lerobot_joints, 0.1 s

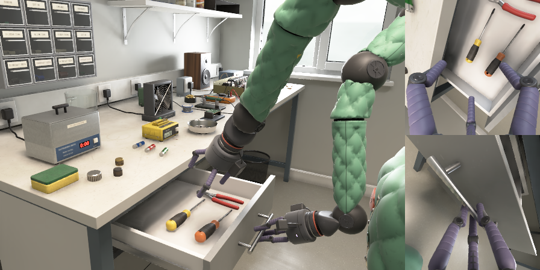R joints -30 46 84 60 38 -71 75, 435 50 23, 87 0 -50, 50 0 87, 19. L joints -3 20 49 86 65 -15 69, 591 109 171, 52 -9 -85, -57 -78 -26, 102. Torso joints 178. Camera 229 801 559, 45 -84 -31, -88 -48 2
{"right_j1.pos": -30.3, "right_j2.pos": 46.5, "right_j3.pos": 84.4, "right_j4.pos": 60.3, "right_j5.pos": 38.4, "right_j6.pos": -70.8, "right_j7.pos": 75.2, "right_grip.pos": 19, "left_j1.pos": -2.9, "left_j2.pos": 19.6, "left_j3.pos": 49.0, "left_j4.pos": 86.3, "left_j5.pos": 65.0, "left_j6.pos": -14.8, "left_j7.pos": 69.1, "left_grip.pos": 100, "t1.pos": 178.2}

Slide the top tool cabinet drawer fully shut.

{"right_j1.pos": -30.6, "right_j2.pos": 46.6, "right_j3.pos": 84.4, "right_j4.pos": 60.2, "right_j5.pos": 38.7, "right_j6.pos": -70.8, "right_j7.pos": 75.2, "right_grip.pos": 0, "left_j1.pos": 3.2, "left_j2.pos": 15.5, "left_j3.pos": 44.1, "left_j4.pos": 92.8, "left_j5.pos": 66.1, "left_j6.pos": -12.3, "left_j7.pos": 63.6, "left_grip.pos": 100, "t1.pos": 178.2}
